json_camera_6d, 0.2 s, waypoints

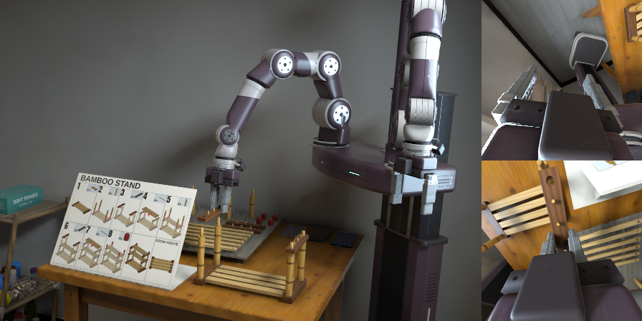R -67 146 1811, -12 99 5, -89 -12 44, 27. L 415 106 1442, -5 98 18, -45 -19 87, 94. Base. Camera 695, 5 -98 -19
{"right": {"position": [-0.067, 0.146, 1.811], "rotation": [-0.444, -0.009, -0.896, -0.889, -0.124, 0.441], "gripper": 0.027}, "left": {"position": [0.415, 0.106, 1.442], "rotation": [-0.891, 0.041, -0.453, -0.452, -0.185, 0.872], "gripper": 0.094}, "base": [0.000, 0.000, 0.000]}

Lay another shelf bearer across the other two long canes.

{"right": {"position": [-0.080, 0.153, 1.780], "rotation": [-0.348, -0.008, -0.937, -0.932, -0.108, 0.347], "gripper": 0.000}, "left": {"position": [0.415, 0.106, 1.442], "rotation": [-0.891, 0.042, -0.453, -0.453, -0.185, 0.872], "gripper": 0.094}, "base": [0.000, 0.000, 0.000]}
